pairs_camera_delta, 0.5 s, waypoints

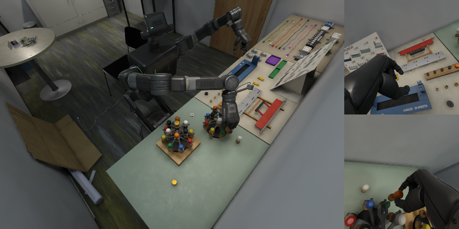R 293 53 843, 5 59 80, 11 80 -60, 9, tips 15 29 124, 16 62 126, 6 44 63, -10 42 56, -22 42 51. L 430 -395 1063, -6 73 69, -81 -44 39, 19, tips 15 -23 125, 15 -71 126, 6 -43 74, -10 -41 66, -21 -39 60. Base. Camera 913, -6 -60 -80

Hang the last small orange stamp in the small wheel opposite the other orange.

R: position x=+27 y=-21 z=+19 rotation rx=-0.1 ry=+0.1 rz=-1.2 grip=-9 thumb thumb_x=+2 thumb_y=+12 thumb_z=-3 index index_x=+1 index_y=-11 index_z=-3 middle middle_x=+0 middle_y=+0 middle_z=+0 ring ring_x=+0 ring_y=-1 ring_z=+0 little little_x=+1 little_y=-1 little_z=+1 | L: position x=-1 y=-1 z=+0 rotation rx=+0.3 ry=+0.0 rz=+0.0 grip=+1 thumb thumb_x=+0 thumb_y=+0 thumb_z=+0 index index_x=+0 index_y=+0 index_z=+0 middle middle_x=+0 middle_y=+0 middle_z=+0 ring ring_x=+0 ring_y=+0 ring_z=+0 little little_x=+0 little_y=+0 little_z=+0 | base forward=+0 left=+0 turn_left=+0.0
